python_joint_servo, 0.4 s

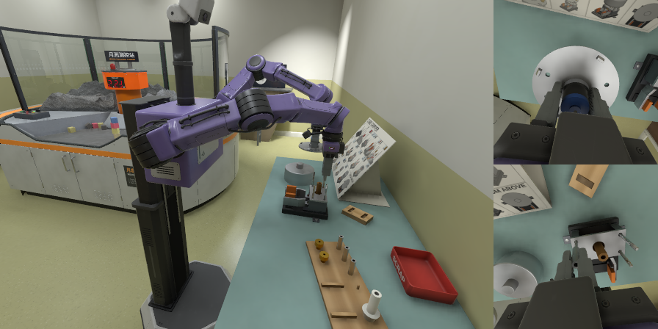R joints 115 -10 56 52 -18 -94 78, 567 67 141, 0 1 -100, 0 -100 -1, 12. L joints 149 34 24 96 -20 -82 49, 521 282 180, 0 0 -100, 0 -100 0, 43. Torso joints 724. Base. Camera 466 -782 507, -22 89 -40, 97 24 2
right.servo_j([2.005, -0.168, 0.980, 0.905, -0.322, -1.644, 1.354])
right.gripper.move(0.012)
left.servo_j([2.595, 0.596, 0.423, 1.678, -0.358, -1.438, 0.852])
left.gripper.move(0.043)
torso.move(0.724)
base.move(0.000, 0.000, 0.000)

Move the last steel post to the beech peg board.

right.servo_j([2.108, -0.023, 0.987, 0.994, -0.267, -1.727, 1.325])
right.gripper.move(0.000)
left.servo_j([2.597, 0.592, 0.425, 1.677, -0.354, -1.441, 0.855])
left.gripper.move(0.033)
